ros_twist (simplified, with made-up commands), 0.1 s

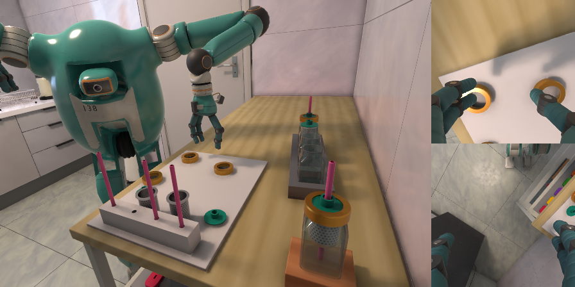R 395 -193 303, 0 0 -100, 0 100 0, 126, tips 0 -75 146, 12 74 147, -12 74 147. L 316 303 72, 0 1 -100, 88 47 0, 70, tips 0 45 146, 12 -43 147, -12 -43 147. Base. Camera 981 178 337, -90 20 -38, 25 96 -8

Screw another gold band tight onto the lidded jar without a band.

right_twist: {linear: {x: 0.000, y: 0.000, z: 0.000}, angular: {x: 0.00, y: 0.00, z: 0.00}}
right_gripper: {position: 0.126}
right_thumb: {thumb_x: 0.000, thumb_y: 0.000, thumb_z: 0.000}
right_index: {index_x: 0.000, index_y: 0.000, index_z: 0.000}
right_middle: {middle_x: 0.000, middle_y: 0.000, middle_z: 0.000}
left_twist: {linear: {x: -0.067, y: -0.158, z: -0.060}, angular: {x: -0.03, y: 0.03, z: 0.62}}
left_gripper: {position: 0.071}
left_thumb: {thumb_x: 0.000, thumb_y: 0.000, thumb_z: 0.000}
left_index: {index_x: 0.000, index_y: 0.000, index_z: 0.000}
left_middle: {middle_x: 0.000, middle_y: 0.000, middle_z: 0.000}
cmd_vel: {linear: {x: 0.000, y: 0.000}, angular: {z: 0.00}}
